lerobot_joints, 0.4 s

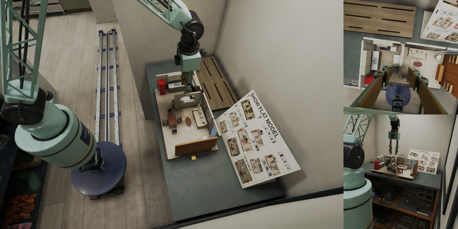R joints 2 31 102 1 46 2, 781 -17 247, 1 1 -100, -8 -100 -2, 56. Torso joints 176. Base. Camera 540 -605 949, 14 52 -84, 96 -28 -1
{"j1.pos": 1.7, "j2.pos": 31.2, "j3.pos": 102.3, "j4.pos": 1.2, "j5.pos": 46.0, "j6.pos": 2.1, "grip.pos": 32, "t1.pos": 175.7, "forward.pos": 0.0, "left.pos": 0.0, "turn_left.pos": 0.0}

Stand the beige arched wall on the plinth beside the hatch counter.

{"j1.pos": 1.4, "j2.pos": 25.5, "j3.pos": 108.4, "j4.pos": 1.1, "j5.pos": 46.1, "j6.pos": 2.5, "grip.pos": 51, "t1.pos": 175.6, "forward.pos": 0.0, "left.pos": 0.2, "turn_left.pos": 0.0}
